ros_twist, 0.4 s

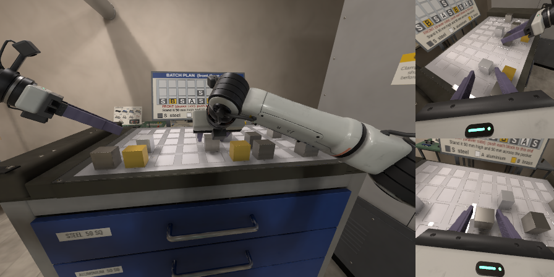R 641 4 287, 81 13 -58, 15 -99 0, 68. L 554 288 344, 58 -58 -57, -71 -71 0, 60. Base. Head 2 19. Camera 163 3 447, 95 3 -33, 3 -100 0

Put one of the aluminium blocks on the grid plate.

right_twist: {linear: {x: 0.050, y: -0.044, z: 0.118}, angular: {x: 0.00, y: -0.02, z: 0.00}}
right_gripper: {position: 0.065}
left_twist: {linear: {x: 0.000, y: 0.000, z: 0.000}, angular: {x: 0.00, y: 0.00, z: 0.00}}
left_gripper: {position: 0.060}
cmd_vel: {linear: {x: 0.000, y: 0.000}, angular: {z: 0.000}}
head: {pan: 0.00, tilt: 0.00}
